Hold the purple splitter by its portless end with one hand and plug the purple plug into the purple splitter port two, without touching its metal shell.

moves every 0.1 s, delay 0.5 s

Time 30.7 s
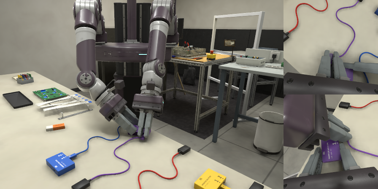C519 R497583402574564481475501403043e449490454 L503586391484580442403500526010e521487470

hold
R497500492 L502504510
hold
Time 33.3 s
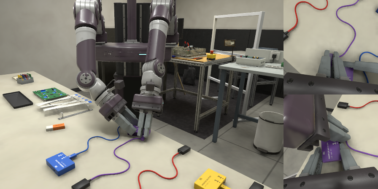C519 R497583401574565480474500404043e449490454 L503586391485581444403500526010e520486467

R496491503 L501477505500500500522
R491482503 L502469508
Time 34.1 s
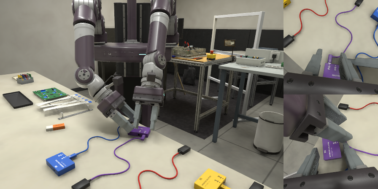C519 R494577402573565480474499403059e446483455 L504575392485581443403500526050e521474472

R499496501
hold
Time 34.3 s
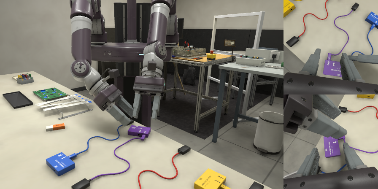C519 R491571403573565480474499403059e444476457 L504569395485581443403500526050e522469473

hold
hold
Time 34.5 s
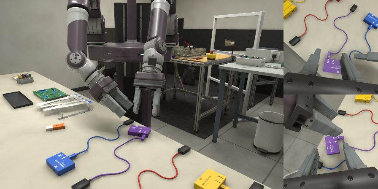C519 R488565404573565480474499403059e442473458 L504568395485581443403500526050e522468473

hold
hold
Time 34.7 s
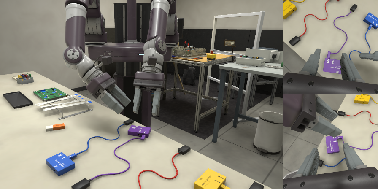C519 R487564404573565480474500403059e442472458 L504568395485581443403500526050e522468473

hold
hold
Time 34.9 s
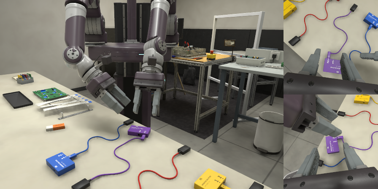C519 R487564404573565481475500403059e442472458 L504568395485581443403500526050e522468473

hold
hold
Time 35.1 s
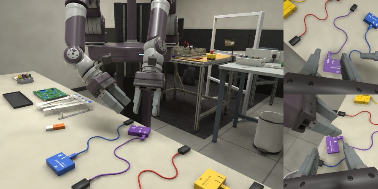C519 R487564404573565481475500403059e442472458 L504568395485581443403500526050e522468473

hold
hold
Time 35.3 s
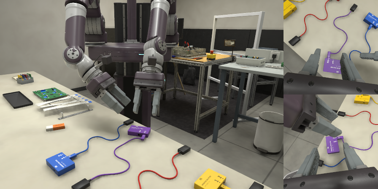C519 R487564404573565481475500403059e442472458 L504568395485581443403500526050e522468473

hold
hold
